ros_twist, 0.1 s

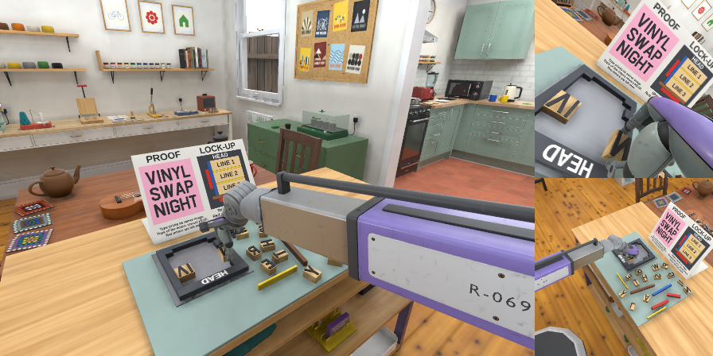R 761 217 74, -1 -1 -100, 100 3 -1, 19, tips 15 18 122, 15 70 123, 7 33 73, -8 29 67, -17 31 59. Base. Camera 144 388 550, 83 -40 -38, -43 -90 1

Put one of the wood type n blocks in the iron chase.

twist: {linear: {x: 0.040, y: 0.172, z: -0.024}, angular: {x: -0.03, y: 0.00, z: 0.29}}
gripper: {position: 0.004}
thumb: {thumb_x: 0.000, thumb_y: 0.000, thumb_z: 0.000}
index: {index_x: 0.000, index_y: 0.000, index_z: 0.000}
middle: {middle_x: 0.000, middle_y: 0.000, middle_z: 0.000}
ring: {ring_x: 0.000, ring_y: 0.000, ring_z: 0.000}
little: {little_x: 0.000, little_y: 0.000, little_z: 0.000}
cmd_vel: {linear: {x: 0.000, y: 0.000}, angular: {z: 0.00}}
